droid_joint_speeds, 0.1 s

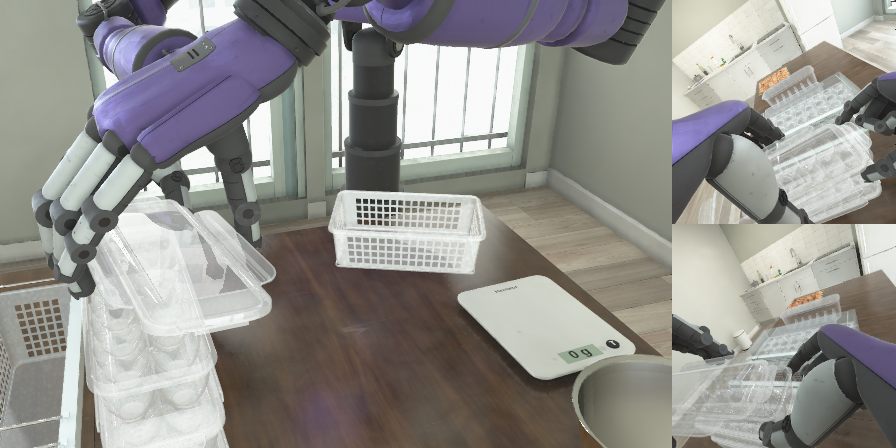R joints 72 1 -82 74 5 -60 145, 971 247 185, 48 72 -50, 83 -56 0, 63, tips 26 22 218, 26 143 219, 11 79 110, -18 76 98, -40 73 89. L joints 83 39 -64 65 83 -62 -6, 1021 382 260, 4 -12 -99, -88 47 -10, 157, tips 26 11 218, 37 -177 220, 7 -167 219, -22 -170 213, -49 -183 178. Torso joints 418. Camera 1415 884 590, -73 -52 -45, -58 82 -1

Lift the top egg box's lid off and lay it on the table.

[0.00, -0.01, 0.00, 0.00, 0.00, -0.01, 0.00, 0.60, 0.002, -0.023, 0.001, 0.000, 0.018, 0.000, 0.000, 0.000, 0.000, 0.000, 0.000, 0.000, 0.000, 0.000, 0.000, 0.00, 0.09, 0.12, -0.10, 0.22, -0.19, -0.23, 0.15, 0.000, 0.000, 0.000, 0.000, 0.000, 0.000, 0.000, 0.000, 0.000, 0.000, 0.000, 0.000, 0.000, 0.000, 0.000, 0.000]
